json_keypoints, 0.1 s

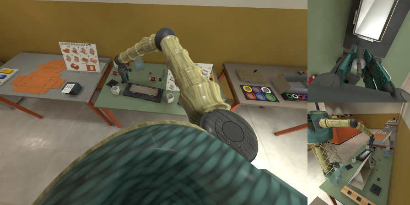R 914 -238 859, -1 0 -100, -66 75 0, 21. Base. Head -34 57. Camera 108 -40 1634, 45 -30 -84, -56 -83 0
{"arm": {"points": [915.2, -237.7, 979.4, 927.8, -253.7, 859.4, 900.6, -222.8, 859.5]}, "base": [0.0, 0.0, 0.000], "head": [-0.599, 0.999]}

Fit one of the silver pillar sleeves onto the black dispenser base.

{"arm": {"points": [915.9, -237.4, 981.4, 926.5, -250.7, 861.3, 903.6, -224.9, 861.4]}, "base": [0.2, -0.1, 0.000], "head": [-0.597, 0.999]}
